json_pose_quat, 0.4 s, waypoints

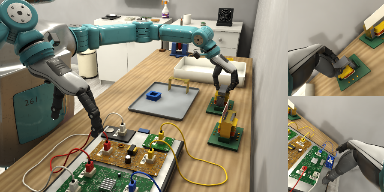R 488 -172 235, 0 0 -100, 100 0 0, 96, tips 15 -12 123, 21 106 124, 4 106 125. L 646 485 91, 0 0 -100, -99 -11 0, 23, tips 15 -27 124, 21 -65 125, 4 -66 125. Base. Camera 848 -512 516, -45 79 -43, 87 49 0
{"right": {"position": [0.488, -0.172, 0.235], "rotation": [0.000, -0.707, -0.707, 0.000], "gripper": 0.096, "thumb": [0.015, -0.012, 0.123], "index": [0.021, 0.106, 0.124], "middle": [0.004, 0.106, 0.125]}, "left": {"position": [0.646, 0.485, 0.091], "rotation": [0.000, -0.746, 0.666, 0.000], "gripper": 0.023, "thumb": [0.015, -0.027, 0.124], "index": [0.021, -0.065, 0.125], "middle": [0.004, -0.066, 0.125]}, "base": [0.000, 0.000, 0.000]}

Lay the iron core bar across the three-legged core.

{"left": {"position": [0.644, 0.483, 0.088], "rotation": [-0.003, -0.743, 0.669, 0.003], "gripper": 0.008, "thumb": [0.016, -0.044, 0.119], "index": [0.020, -0.053, 0.122], "middle": [0.004, -0.061, 0.123]}}
